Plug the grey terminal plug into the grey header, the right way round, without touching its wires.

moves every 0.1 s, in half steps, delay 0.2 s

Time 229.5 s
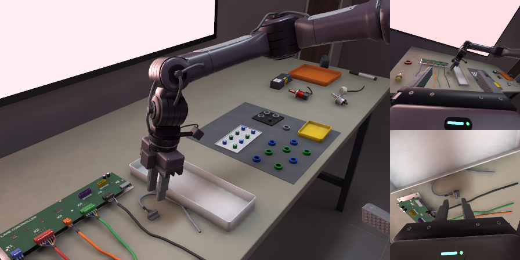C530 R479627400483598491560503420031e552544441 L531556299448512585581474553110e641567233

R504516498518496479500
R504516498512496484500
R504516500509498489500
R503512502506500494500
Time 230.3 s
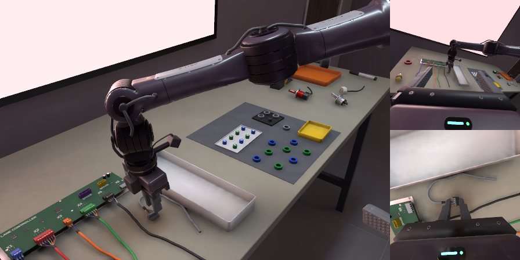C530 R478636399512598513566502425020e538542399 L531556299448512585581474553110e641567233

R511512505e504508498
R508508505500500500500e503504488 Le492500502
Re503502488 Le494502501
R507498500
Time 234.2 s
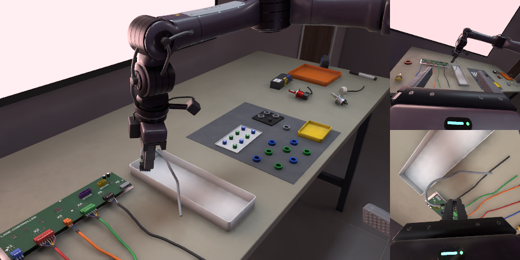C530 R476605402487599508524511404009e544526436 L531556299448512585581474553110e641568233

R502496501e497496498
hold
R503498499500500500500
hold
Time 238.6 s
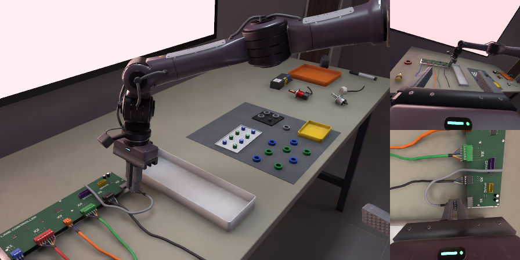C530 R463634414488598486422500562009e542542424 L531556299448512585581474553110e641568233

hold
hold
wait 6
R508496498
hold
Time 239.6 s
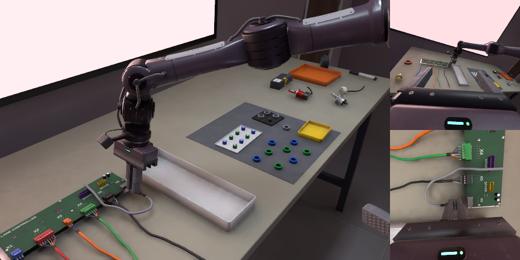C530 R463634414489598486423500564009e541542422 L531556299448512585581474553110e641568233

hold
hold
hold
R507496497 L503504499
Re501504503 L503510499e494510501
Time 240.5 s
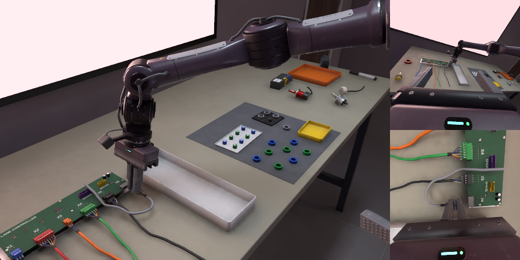C530 R463634413488598486423500564009e542543426 L531559299448512585581474553110e641570233

Re500522507 L503534499e494538501
Re498524506 L503538499e494540501
Re498524503 L503538499e496540500
Re496524502 L503538499e496540500
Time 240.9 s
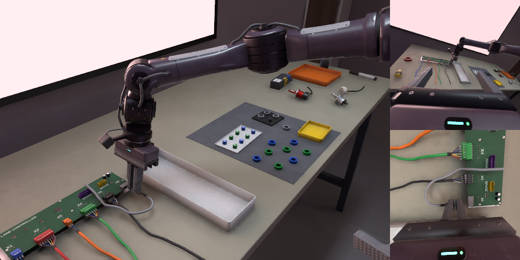C530 R463634414488598486423500564009e543548430 L531565299448512585581474553110e641578233

Re497522501 L503536499e496538500
Re497520498 L503532499e494534501
Re495518497 L504528500e494530501
Re496516495 L504524500e496526500
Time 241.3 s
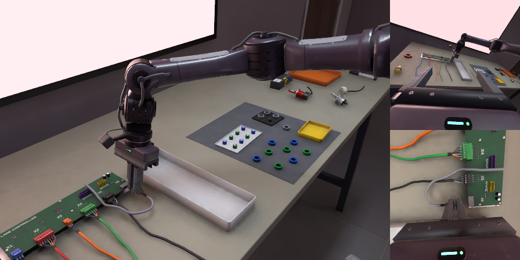C530 R464634414488598486423500564009e544553433 L531575299448512585581474553110e641586233

R504500500e494512494 L503518499e496520500
Re495508492 L503510499e494512501
L503504499
hold
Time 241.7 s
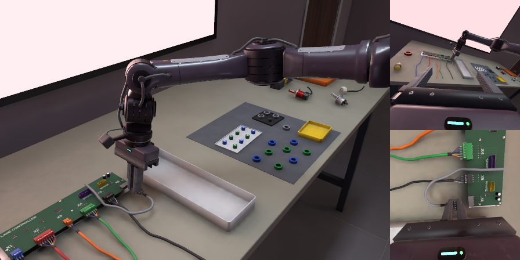C530 R464634414489598486423500564009e544556434 L531581299448512585581474553110e641592233

hold
R493502503500502500500
R485502509500504500500
R485502509500504500500
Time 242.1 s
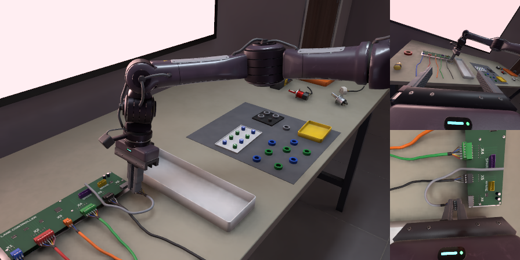C530 R463634414489598486423500564009e544557434 L531581299448512585581474553110e641593233

R490500508501504498500
R498498503
R503498499502500501500
hold
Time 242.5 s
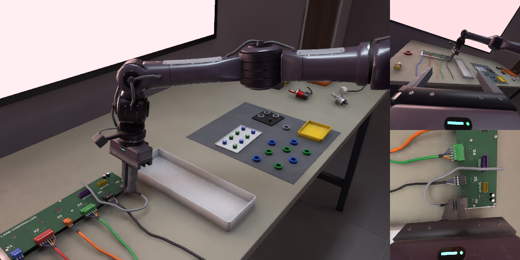C530 R460635416489598486425501566009e540556426 L531581299448512585581474553110e641593233

hold
hold
hold
hold
R505496503
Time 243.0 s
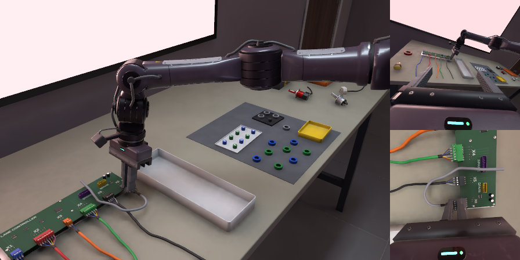C530 R459635416489598486425500566009e540555425 L531581299448512585581474553110e641593233

R504496505
R501496506
R500498504501500503500
R497500505
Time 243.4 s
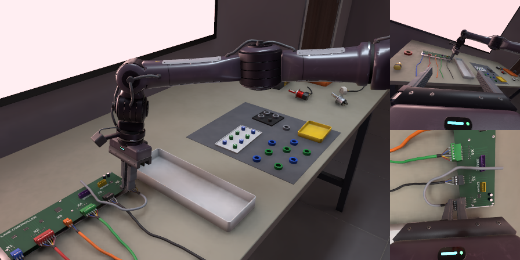C530 R459635417489598486425501566009e540555424 L531581299448512585581474553110e641593233

R496500507502502504500
hold
R496500507
R496500507501500503500 L501500503
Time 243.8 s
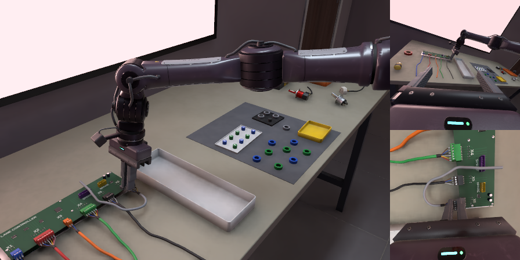C530 R459635417489598487425500566009e539555422 L532581298448512585581474553110e641593233

hold
hold
hold
R501500503502500501500
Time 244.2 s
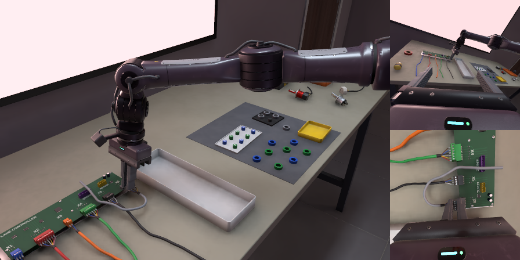C530 R459635417489598486424501566009e539555421 L532581299448512585581474553110e641593233

R504498498501498498500
R506496494
R508496495
Re501498510
R506496502 L504498500
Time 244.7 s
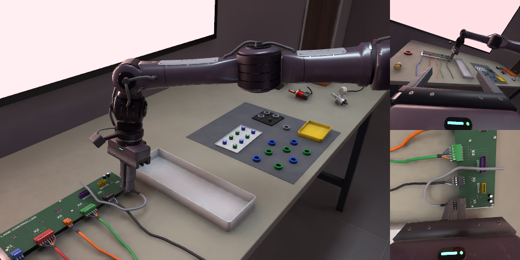C530 R459635416490599487424501565009e538554420 L531582299448512585581474553110e641593233

R501498503
R499500502502500501500e496496481
R497500505504500505500e500502504
R498502511e498504499
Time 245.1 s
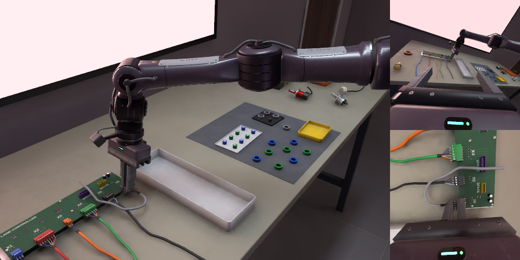C530 R459635416490599486424502565009e538554418 L531581299448512585581474553110e641593233

Re495502492 L502498504
hold
R497500508
L501498503
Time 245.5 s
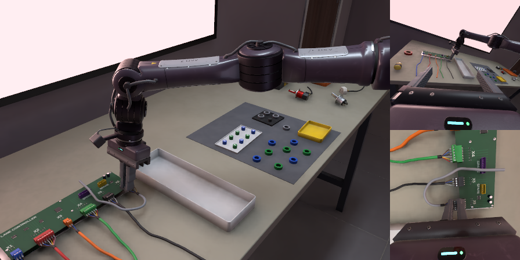C530 R459635416489599487423500564009e538554419 L532581298448512585581474553110e641593233

hold
hold
R499500509
R502500508e504498517
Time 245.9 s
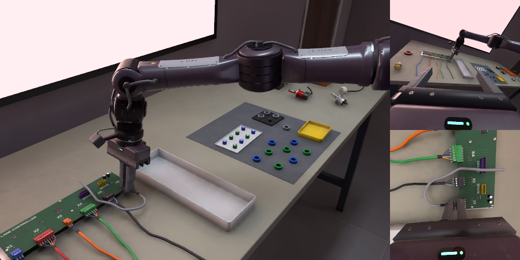C530 R459635416490599487423501564009e538554419 L532581298448512585581474553110e641593233

Re503498514
R502500511 L502500504
hold
R501500513 L501498503
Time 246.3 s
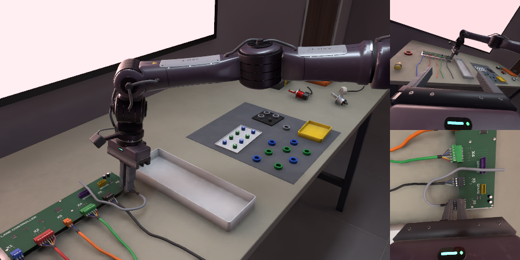C530 R459635416489599487423500564009e539553422 L532581299448512585581474553110e641593233

hold
hold
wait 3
R505500508
R507500504
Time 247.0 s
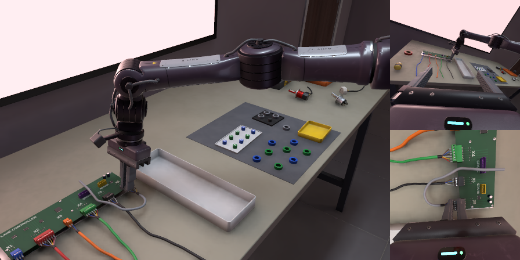C530 R459635416489598486423500564009e539553422 L531581298448512585581474553110e641593233

R509498501
R508496498
R509496496
hold
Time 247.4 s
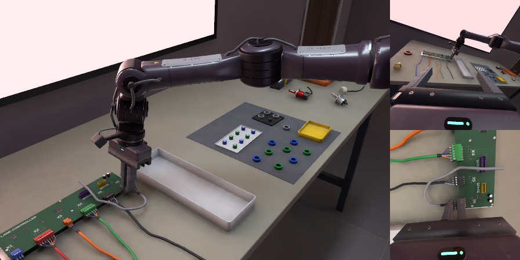C530 R459635417488599488424499565009e540553426 L531581299448512585581474553110e641593233

R506498499
hold
hold
hold
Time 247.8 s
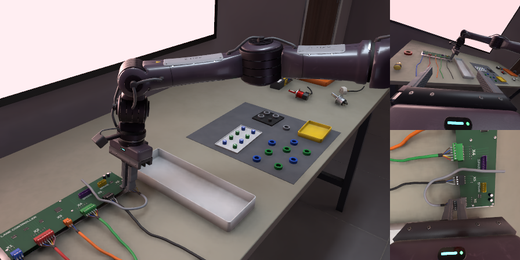C530 R460635416488599488424499565009e540553427 L531581299448512585581474553110e641593233

R506498499
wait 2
R503498499
hold
R503498499
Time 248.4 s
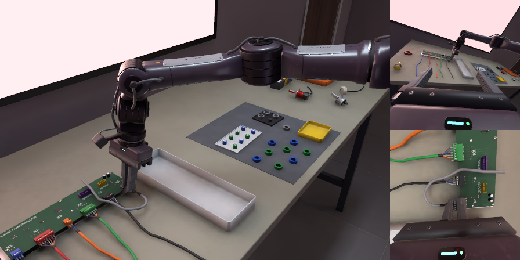C530 R459635416488599488424499565009e540553427 L531581299448512585581474553110e641593233

hold
hold
hold
R504498500
R502498501
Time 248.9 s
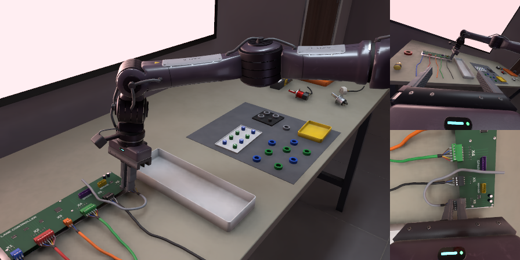C530 R459635416488599488424499565009e540553426 L531581299448512585581474553110e641593233

R502498501
R501498503
R500498504e492496476
R498498506e490498470
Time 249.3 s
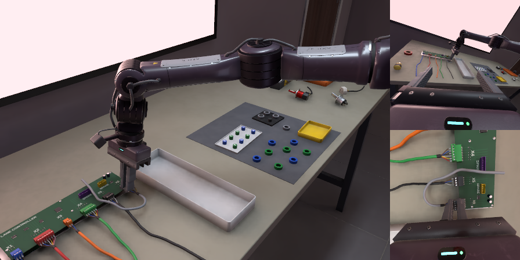C530 R458635416489599487424500565009e539553424 L531581299448512585581474553110e641593233

Re492502476
hold
hold
hold
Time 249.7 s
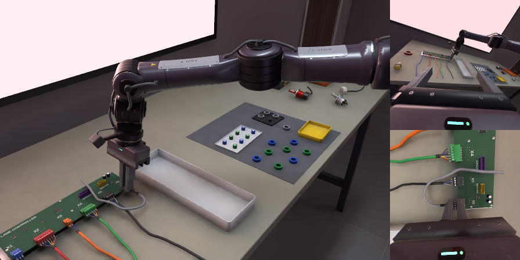C530 R458635417489599487424500565009e538553420 L531581299448512585581474553110e641593233

R497500508e498498489
R494500510502500504500
R490500512504500505500
R488502516506500506500
R484502518e499500487
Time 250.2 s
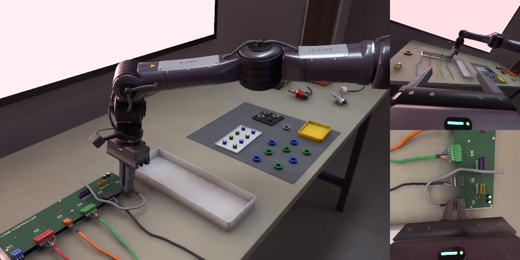C530 R458635417489599487424500564009e538553419 L532581299448512585581474553110e641593233

R483502520505502508500e498502492
R480504520e500504493
R479504522505500508500e499502494
R479504522e499502494
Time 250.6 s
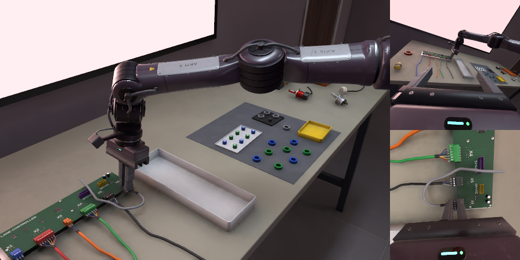C530 R458635417489599488424499565009e537553416 L532581298448511585581474553110e641593233

Re500500500 L497500505
R479504522
hold
hold
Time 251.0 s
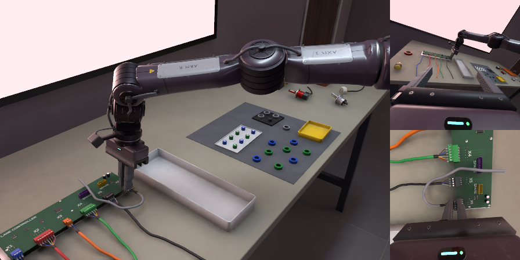C530 R457635418489599489424499565009e537553415 L532581298448511585581474553110e640593233

R489504514503500507500
R494502510501500506500
R500500504499502502500
R507500500498502499500
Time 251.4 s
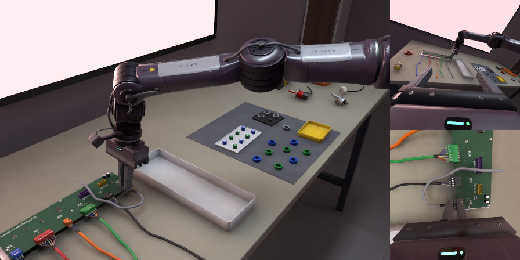C530 R457635418488599489424499564009e537552417 L532581298448511585581474553110e640593233

R510498495498500499500
R513498494
R514498492498500499500 L504498500
L506498499
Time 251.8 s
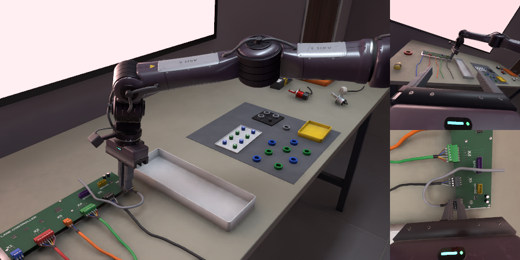C530 R457635418489599488424500565009e538551421 L531582299448512585581474553110e641593233

hold
hold
hold
R512498496 L503498499
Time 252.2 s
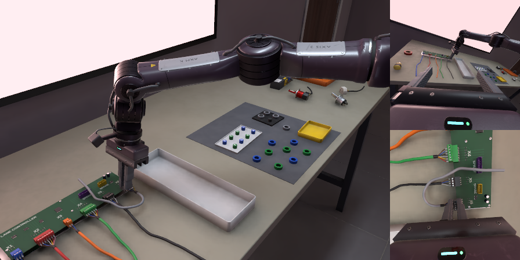C530 R457635418489599488424499565009e539551423 L531581299448512585581474553110e641593233

R508498498497500498510e490506467
R508498498498500499507e491506473
Re495506482 L504500498
Re496504488
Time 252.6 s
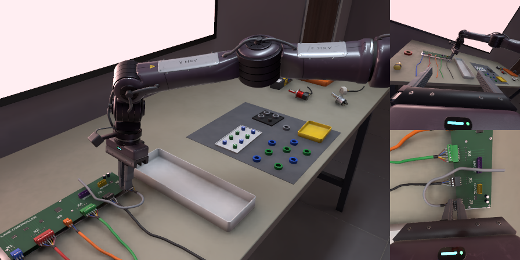C530 R457635418489599487424500565009e538551421 L531581299448512585581474553110e641593233

Re496502491
Re496502491
R507494497e495502492
R507484497e497492501
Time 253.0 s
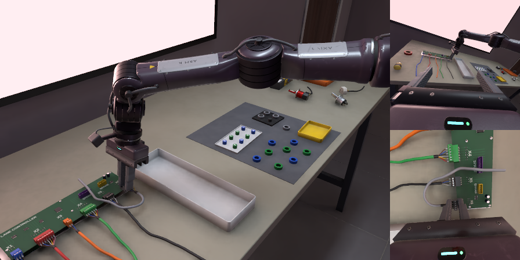C530 R457635417489599487424500565016e538551419 L531581299448512585581474553110e641592233

R508470498500500500509e502478515
R516454494502500504500e514466552
R523442486505500508527
R531436482509502513500
